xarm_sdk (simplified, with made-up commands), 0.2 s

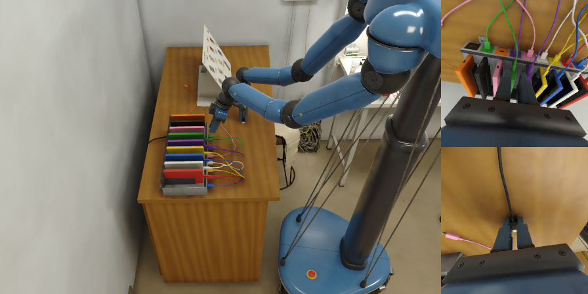R 494 -377 767, -4 25 -97, -99 -16 0, 15. L 595 -117 902, 34 6 -94, -18 98 0, 18. Base. Camera 342 1067 1915, 13 -72 -68, -99 -17 -1
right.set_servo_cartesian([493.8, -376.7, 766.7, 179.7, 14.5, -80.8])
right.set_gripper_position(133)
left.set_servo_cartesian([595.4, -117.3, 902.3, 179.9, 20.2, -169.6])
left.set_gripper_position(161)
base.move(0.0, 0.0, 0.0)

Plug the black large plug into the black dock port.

right.set_servo_cartesian([494.4, -380.6, 779.4, 179.8, 14.5, -80.8])
right.set_gripper_position(2)
left.set_servo_cartesian([595.3, -117.2, 902.3, 179.9, 20.3, -169.6])
